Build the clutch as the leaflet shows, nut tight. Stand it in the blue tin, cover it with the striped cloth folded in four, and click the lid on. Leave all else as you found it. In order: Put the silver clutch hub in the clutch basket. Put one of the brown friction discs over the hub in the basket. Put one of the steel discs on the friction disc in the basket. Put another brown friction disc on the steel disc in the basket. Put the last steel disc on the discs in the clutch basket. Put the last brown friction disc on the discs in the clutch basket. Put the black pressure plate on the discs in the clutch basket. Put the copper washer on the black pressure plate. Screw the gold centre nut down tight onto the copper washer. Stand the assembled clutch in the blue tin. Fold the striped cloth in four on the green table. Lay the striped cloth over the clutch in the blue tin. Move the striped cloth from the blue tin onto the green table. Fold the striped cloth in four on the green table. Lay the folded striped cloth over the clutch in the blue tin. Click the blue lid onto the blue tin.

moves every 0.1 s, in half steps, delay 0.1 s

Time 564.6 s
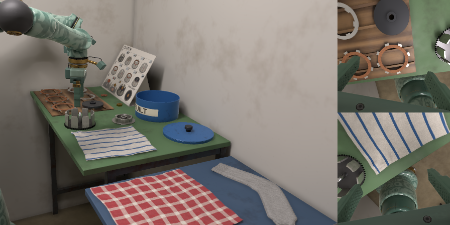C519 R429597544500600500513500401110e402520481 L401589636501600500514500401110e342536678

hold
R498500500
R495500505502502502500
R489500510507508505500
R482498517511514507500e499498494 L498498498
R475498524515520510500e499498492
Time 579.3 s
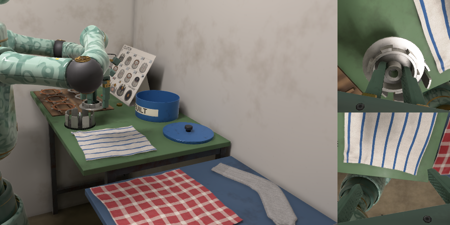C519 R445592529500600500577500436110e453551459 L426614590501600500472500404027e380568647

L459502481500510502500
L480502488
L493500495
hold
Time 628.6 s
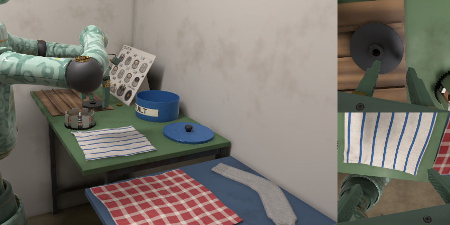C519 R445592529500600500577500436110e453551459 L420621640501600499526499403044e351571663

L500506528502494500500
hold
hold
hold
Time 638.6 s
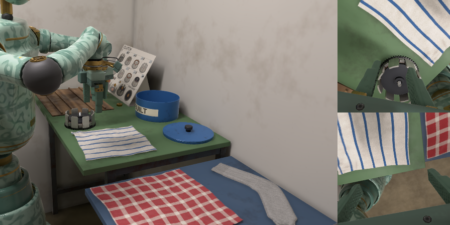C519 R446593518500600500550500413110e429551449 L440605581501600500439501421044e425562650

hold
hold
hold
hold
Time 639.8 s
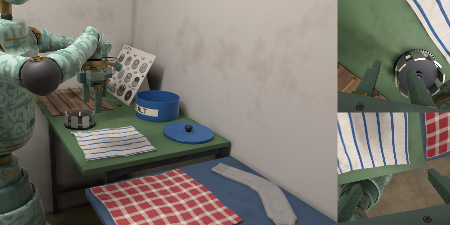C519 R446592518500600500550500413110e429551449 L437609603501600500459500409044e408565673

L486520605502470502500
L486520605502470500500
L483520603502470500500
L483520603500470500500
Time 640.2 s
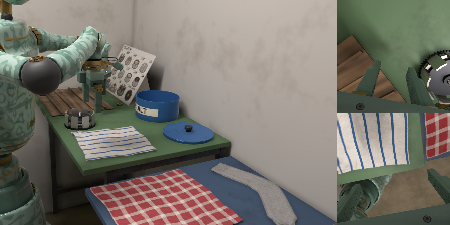C519 R446592517500600500550500413110e429551449 L434613625501600500479500402044e389565685

L486520605500470500500
L486520605500470500500
L486520605502470500500
L483520603502470500500
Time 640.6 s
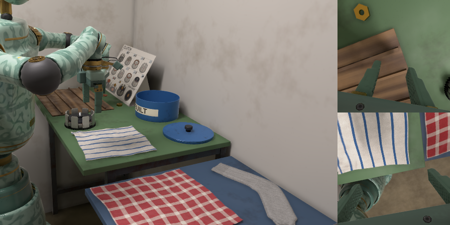C519 R445592518500600500550500413110e429551449 L432618647501600499501499400044e372561692

L483520603500470500500
L486520605500470500500
L486520605502470500500
L486520605502470500500
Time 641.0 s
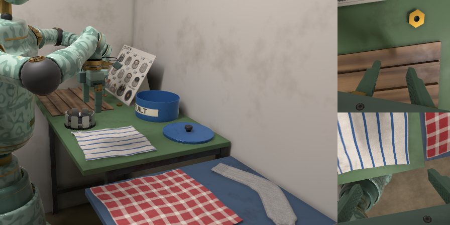C519 R445592518500600500550500413110e429551449 L429622669501600499523499403044e360556693

L485518603500470500500
L485518603500470500500
L485518597502472500500
L487516584502474500500
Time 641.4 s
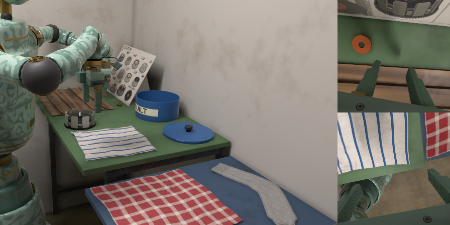C519 R445592518500600500550500413110e429551449 L426626690501600499543499410044e355554694

L490512562502482500500
L493508539502488500500
hold
L499500504
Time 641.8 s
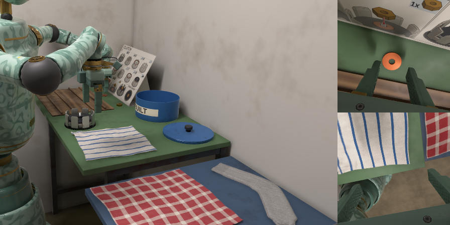C519 R445592518500600500550500413110e429551449 L425629702501600500554500416044e355554694

L500498500
hold
L500500500
L500508498
L500516498
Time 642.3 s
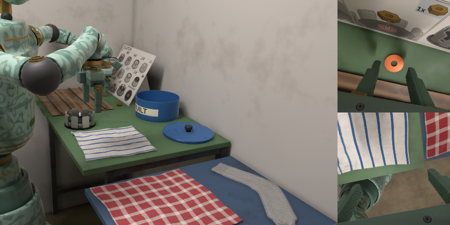C519 R445592518500600500550500413110e429551449 L425629702501600500554500416044e355554694

L498522498
L498524498
L500520498
L500516500
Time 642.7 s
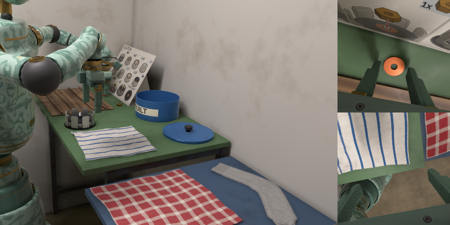C519 R445592518500600500550500413110e429551449 L425634702501600500554500416044e356555694

L500510500
hold
hold
L498500500500500500460
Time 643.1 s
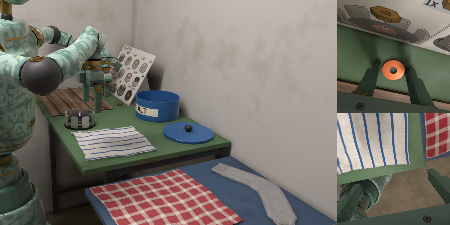C519 R445592518500600500550500413110e429551449 L425636702501600500554500416044e357556694

L498500500500500500460
L498500500500500500464
hold
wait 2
L500486500
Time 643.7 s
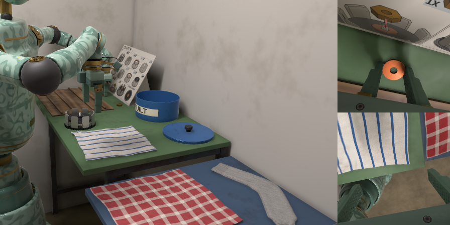C519 R445592518500600500550500413110e429551449 L425636702501600500554500416035e357556694

L499472494500502500500
L499462466500510500500
L497462434500520500500
L496468408500528500500
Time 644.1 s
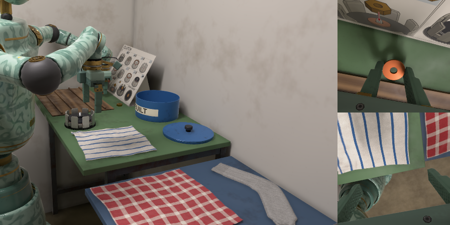C519 R445592518500600500550500413110e429551449 L425629695501600501548500412035e354554694

L496476394498532500500
L495480386498534500500
L495482384498534500500
L495482384498536500500
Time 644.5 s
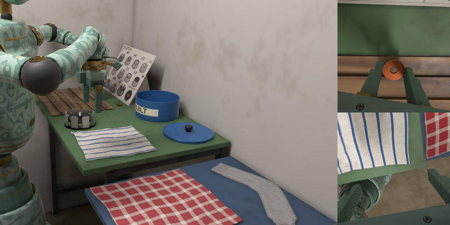C519 R445592518500600500550500413110e429551449 L423625673501600501526500403035e355554694

L495482384498536500500
L495480384498534500500
L495480386500534500500e558530494
L495482386500536500500e569530491
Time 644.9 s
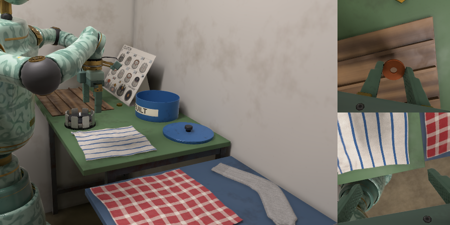C519 R445592518500600500550500413110e429551449 L422621649501600500501500400035e364559693

L497480385500536500500
L495482386498534502500
L495482386498534502500
L495486386498534500500
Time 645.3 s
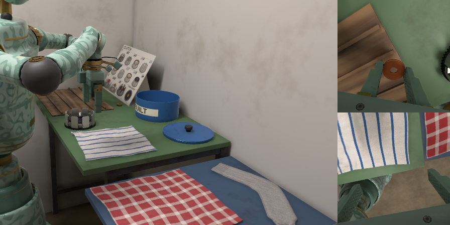C519 R445592518500600500550500413110e429551449 L421617626501600500476501403035e383566688

L495490386500534500500
L495496386500534500500
L495500386500534500500
L494504392498532500500
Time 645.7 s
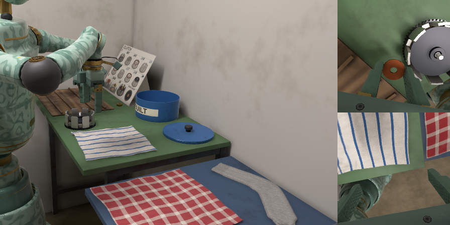C519 R446592518500600500550500413110e429551449 L420616602501600501453502412035e407570672

L495504404498530500500
L497508432498522500500
L497510460498512500500e521522463
L496508484
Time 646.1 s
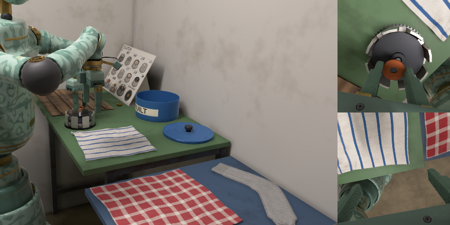C519 R446592517500600500550500413110e429551449 L419618587501600501439501421035e418573659

hold
L500500500
hold
L500500500
L500502500
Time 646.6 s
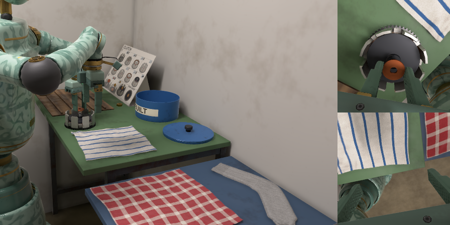C519 R446592517500600500550500413110e429551449 L419619586501600500439501421035e418574658

L502506500
L502508500
L500510500
L498510500
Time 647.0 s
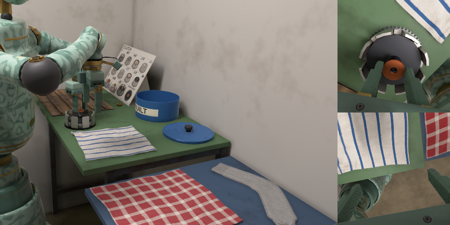C519 R446592517500600500550500413110e429551449 L419620586501600500439501421035e417576658

L498510500
L500510500
L500510500
L500510500
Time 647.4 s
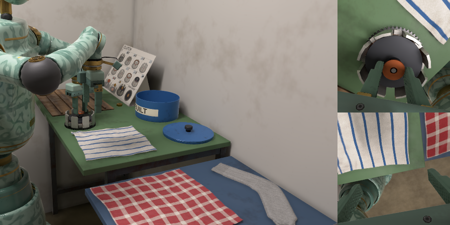C519 R446592517500600500550500413110e429551449 L419623586501600500439501421035e417577658

L498510500
L498510500
L498508500
L500504500
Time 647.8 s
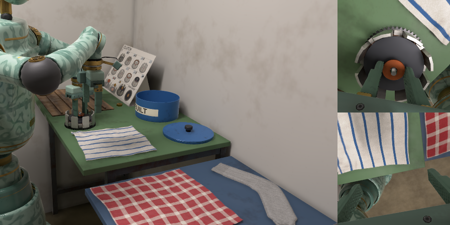C519 R446592517500600500550500413110e429551449 L419625587501600500439501421035e416579658

hold
hold
L500500500500500500510
hold
hold
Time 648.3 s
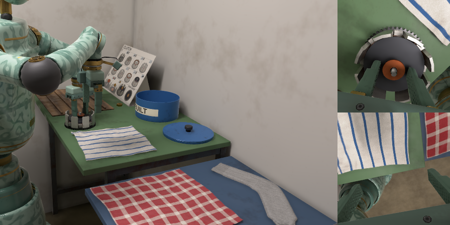C519 R446592517500600500550500413110e429551449 L419625587501600500439501421045e416579658

hold
L498492500
L498480500
L506466511500496500496
L512456533500488500500
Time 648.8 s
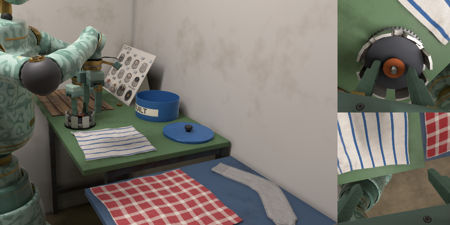C519 R446592517500600500550500413110e429551449 L419621587501600500440501420041e417576659

L524460559500476500500
L533476580500468500500e446478568
L538490592500464500500e435490569
L539496594500462500500e432490564
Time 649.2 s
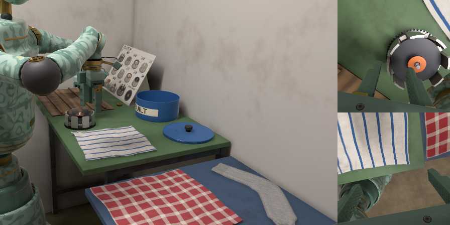C519 R445592518500600500550500413110e429551449 L426616602501600500458500409041e407570672

L539502594500462500500e434490553
L539510594500462500500
L539516594502464500500
L539520594502464500500
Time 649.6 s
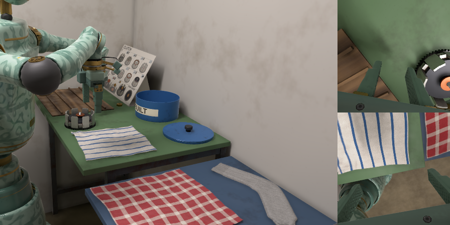C519 R445592518500600500550500413110e429551449 L434617621501600500484500401041e394569682

L539522594502462500500
L539524594500462500500
L539524594500462500500
L539524594502464498500
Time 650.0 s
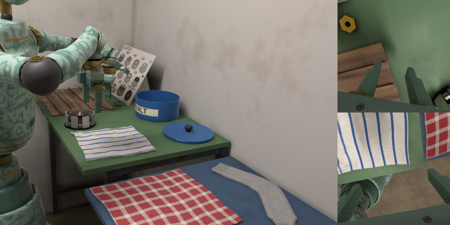C519 R445592518500600500550500413110e429551449 L443622641500600499511499401041e386568686

L536522590502464498500
L535520582502466498500
L529516567500472500500
L520512546500482500500
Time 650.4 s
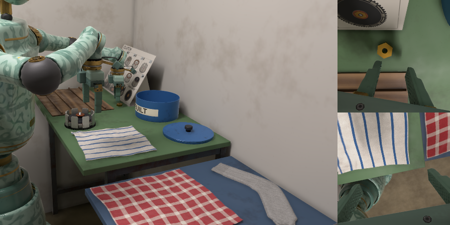C519 R446592518500600500550500413110e429551449 L451627659500600499536499407041e383568687

L511506523502490500500
L503500508
hold
hold
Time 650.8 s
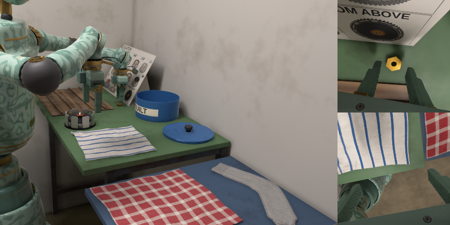C519 R445592518500600500550500413110e429551449 L452627661500600500538500408041e384568687

hold
hold
hold
L500500498
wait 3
L498508498
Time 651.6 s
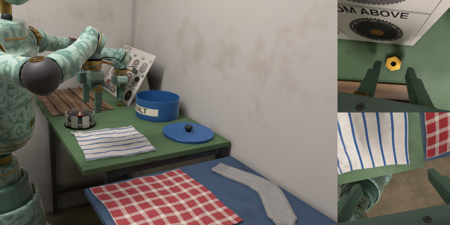C519 R445592518500600500550500413110e429551449 L452628661500600500538500408041e384568687

L498518498500502498500
L498524498
L498524500500502500500
L500522500
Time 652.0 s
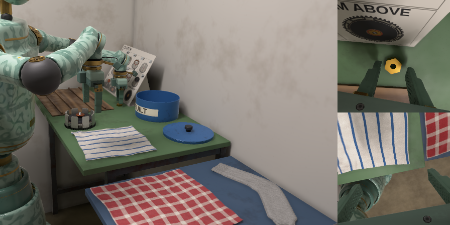C519 R445592518500600500550500413110e429551449 L452632661501600500537500407041e384570687

L500518500
L498512500
hold
hold
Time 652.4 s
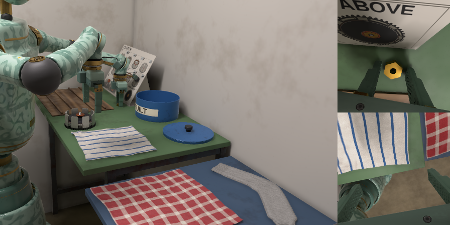C519 R445592518500600500550500413110e429551449 L452635661501600500537500407041e384571686

L500498500500500500460
hold
hold
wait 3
L500486500
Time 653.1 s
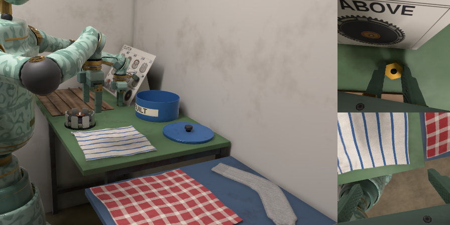C519 R446592518500600500550500413110e429551449 L452635661501600500537500407026e384571686

L497474494500502500500
L486462474500510500500
L475458449500520500500
L468460426500530500500
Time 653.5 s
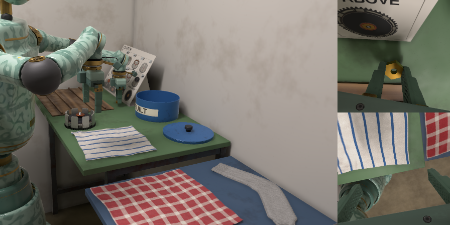C519 R446592518500600500550500413110e429551449 L449628656501600500530500405026e383569687

L462468412500536500500
L459472407498538500500
L459472405498538502500
L459472407498538502500
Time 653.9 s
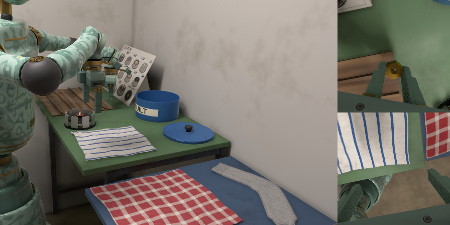C519 R445592518500600500550500413110e429551449 L441622637501600500504500400026e386568686

L459472407500538500500
L459474407500538500500
L459476405500538502500
L459482405500536502500
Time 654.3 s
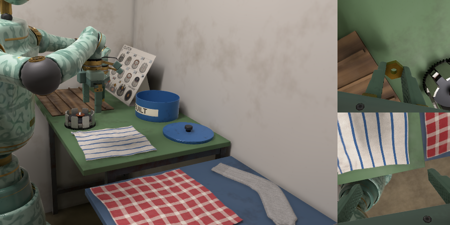C519 R445592518500600500550500413110e429551449 L432617618501600500477501403026e396568681

L459490407498536500500
L459496407498538500500
L460500409498538500500e564516437
L462502414500534500500e561520431
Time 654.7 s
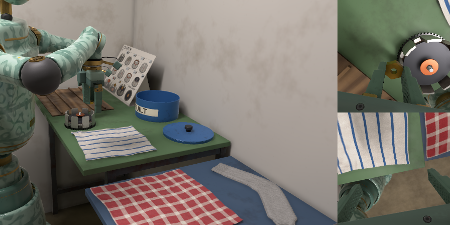C519 R446592518500600500550500413110e429551449 L423616597501600500449501414026e410570669

L466506424500530500500
L476508445500522500500
L488510467498512500500
L494508489498506500500
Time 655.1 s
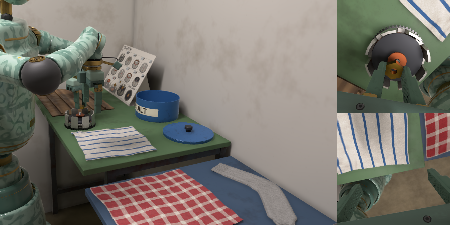C519 R446592517500600500550500413110e429551449 L419618587501600501438501421026e418573658

hold
L498498500
hold
hold
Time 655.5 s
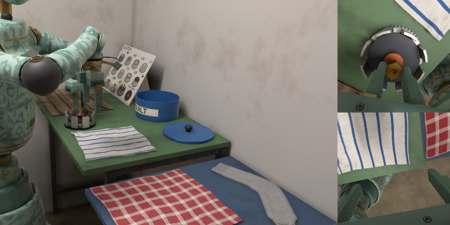C519 R446592517500600500550500413110e429551449 L419618587501600500437501422026e418574658

L500502500
L500506500
L498508500
L498508500
L500508500
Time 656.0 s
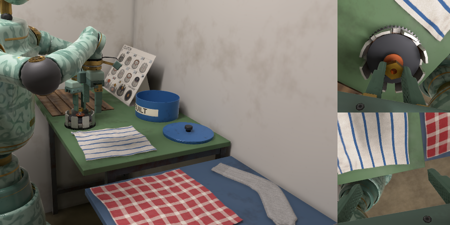C519 R446592517500600500550500413110e429551449 L419619587501600500438501422026e418575658

L500508500
L500508500
L498508500
L498508500
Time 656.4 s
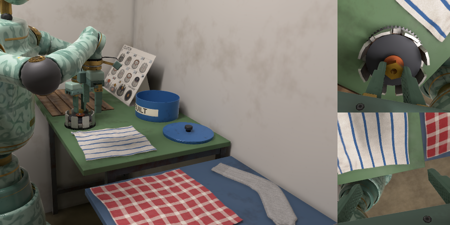C519 R446592517500600500550500413110e429551449 L419621587501600500437501422026e417577658

L498508500
L498498500
hold
hold
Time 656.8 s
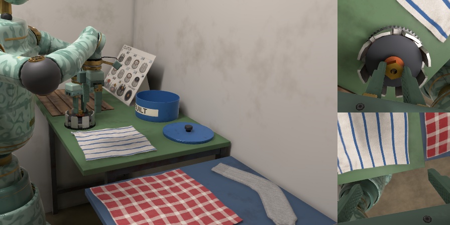C519 R446593517500600500550500413110e429551449 L419622587501600500437501422026e417577658

hold
hold
hold
L498500500500542502500
L498500500500584502500e494522497
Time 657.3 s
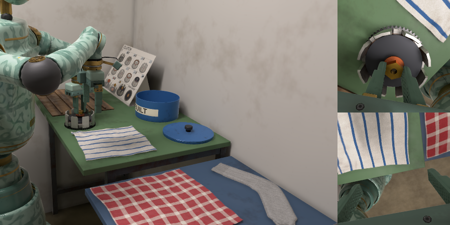C519 R446592517500600500550500413110e429551449 L419622587501600500424501435026e417577658

L498500500500606500500
L498500500500606500500e491532493
L498500500500606500500
L498500500500602500500e489532491
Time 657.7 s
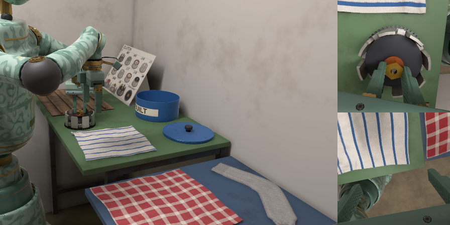C519 R446593517500600500550500413110e429551449 L419622587501600500400501496026e415583657

L498500500500580500500
L498500500500554500500
L498500500500538500500
L498500500500534500500
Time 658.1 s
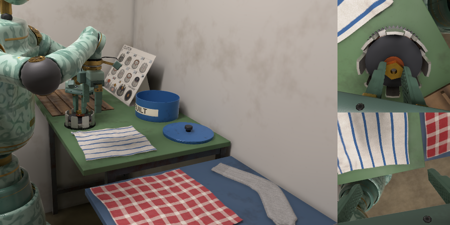C519 R446592517500600500550500413110e429551449 L419622587501600500409501541026e413587656

L498500500500534500500
L498500500500540500500
L498500500500564500500
L498500500500590500500e498506498
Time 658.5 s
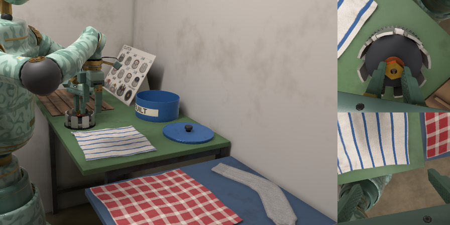C519 R446592517500600500550500413110e429551449 L419622587501600500433500574026e413589656

L498500500500602500500
L498500500500606500500e500498500
L498500500500608500500e502492502
L498500500500608500500
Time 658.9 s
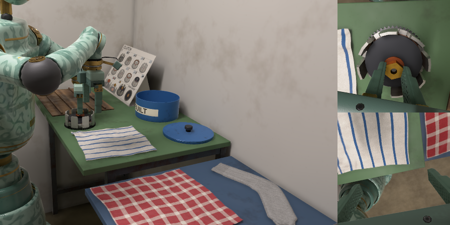C519 R446592518500600500550500413110e429551449 L419622587501600500493500600026e413588656

L498500500500606500500e498504498
L498500500500606500500e500498502
L498500500500606500500e502494502
L498500500500606500500
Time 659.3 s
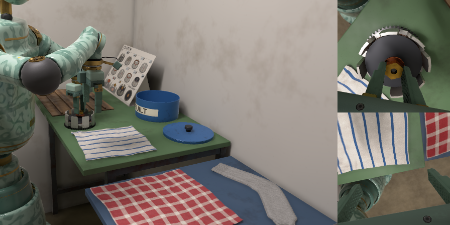C519 R446592517500600500550500413110e429551449 L419622587501600500571499570026e413589656

L498500500500608500500e498502500
L498500500500608500500e500498502
L498500500500606500500e500498502
L498500500500606500500e500500500
